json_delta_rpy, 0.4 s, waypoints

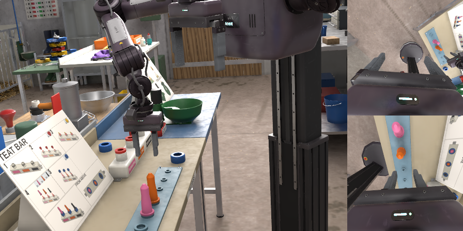R 359 -204 160, 0 0 -100, 64 -77 0, 44. L 467 182 482, 0 0 -100, 0 -100 0, 110. Base. Camera 1075 862 639, -59 -76 -28, -77 63 -9

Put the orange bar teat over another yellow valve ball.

{"right": {"position": {"x": 22.0, "y": 36.2, "z": -12.3}, "rotation": {"roll": 0.1, "pitch": -0.1, "yaw": 0.1}}, "left": {"position": {"x": 0.0, "y": 1.0, "z": -0.1}, "rotation": {"roll": -0.1, "pitch": 0.1, "yaw": 0.0}}}
